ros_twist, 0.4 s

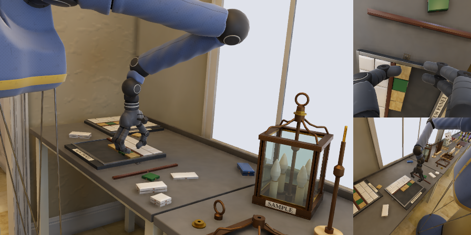R 463 -226 62, 6 -1 -100, -98 17 -6, 47, tips 0 -35 158, 15 34 161, -15 34 161. Base. Camera -726 -1179 553, 83 52 -22, 54 -84 6

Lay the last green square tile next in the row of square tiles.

twist: {linear: {x: -0.102, y: -0.199, z: -0.002}, angular: {x: 0.01, y: 0.06, z: 0.16}}
gripper: {position: 0.047}
thumb: {thumb_x: 0.000, thumb_y: 0.000, thumb_z: 0.000}
index: {index_x: 0.000, index_y: 0.000, index_z: 0.000}
middle: {middle_x: 0.000, middle_y: 0.000, middle_z: 0.000}
cmd_vel: {linear: {x: 0.000, y: 0.000}, angular: {z: 0.000}}
